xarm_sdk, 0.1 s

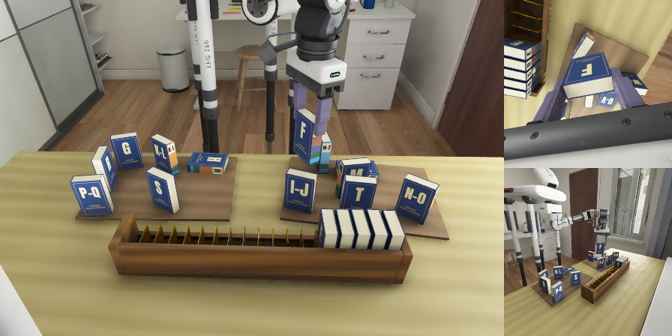R 694 -57 954, 0 -1 -100, -99 -16 0, 60. Base. Camera 1212 -307 1259, -78 21 -59, 27 96 -2
arm.set_servo_cartesian([693.9, -56.8, 954.1, 179.9, -0.5, -80.6])
arm.set_gripper_position(462)
base.move(0.0, 0.0, 0.0)

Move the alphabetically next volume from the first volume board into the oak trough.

arm.set_servo_cartesian([721.9, -65.8, 953.9, 179.9, -0.5, -51.5])
arm.set_gripper_position(411)
base.move(-0.3, 0.0, 0.0)
